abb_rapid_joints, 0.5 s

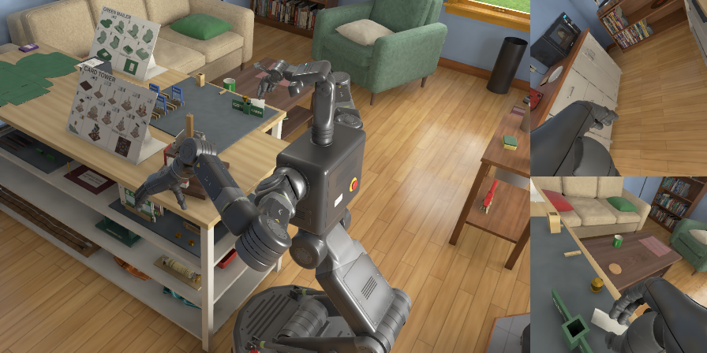R joints 99 61 -104 57 74 -47 67, 631 -586 99, 25 18 -95, 58 -82 0, 16, tips 15 31 124, 24 62 125, 6 63 125, -10 40 66, -22 38 59. L joints 61 124 -26 135 98 -77 56, 277 428 293, 0 0 -100, -86 -50 0, 96, tips 15 12 123, 21 -106 124, 4 -106 125, -13 -107 122, -28 -104 102. Torso joints 235. Base. Camera -480 1151 1183, 41 -68 -60, -83 -56 7
T_ROB_R: MoveAbsJ [99.3,61.1,-104.3,57.3,73.5,-47.3,67.3], vmax, fine, tool0;
T_ROB_R: g_MoveTo 16.2;
T_ROB_R: Set_thumb [15.2,31.2,124.5];
T_ROB_R: Set_index [23.5,62.2,125.3];
T_ROB_R: Set_middle [6.2,62.6,125.3];
T_ROB_R: Set_ring [-10.1,39.8,66.1];
T_ROB_R: Set_little [-21.7,38.5,59.4];
T_ROB_L: MoveAbsJ [60.6,124.1,-25.5,134.9,97.6,-77.4,56.2], vmax, fine, tool0;
T_ROB_L: g_MoveTo 96.0;
T_ROB_L: Set_thumb [15.0,12.0,123.1];
T_ROB_L: Set_index [21.1,-105.7,124.2];
T_ROB_L: Set_middle [4.0,-106.2,125.3];
T_ROB_L: Set_ring [-12.5,-106.9,121.5];
T_ROB_L: Set_little [-28.1,-104.4,102.2];
Set_torso [235.0];
Set_base [0.0,0.0,0.0];

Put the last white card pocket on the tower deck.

T_ROB_R: MoveAbsJ [97.4,58.7,-103.3,49.9,75.2,-46.7,64.9], vmax, fine, tool0;
T_ROB_R: g_MoveTo 16.7;
T_ROB_R: Set_thumb [15.3,31.2,124.5];
T_ROB_R: Set_index [23.5,62.4,125.3];
T_ROB_R: Set_middle [6.2,63.1,124.8];
T_ROB_R: Set_ring [-10.2,39.8,66.2];
T_ROB_R: Set_little [-21.4,38.5,59.4];
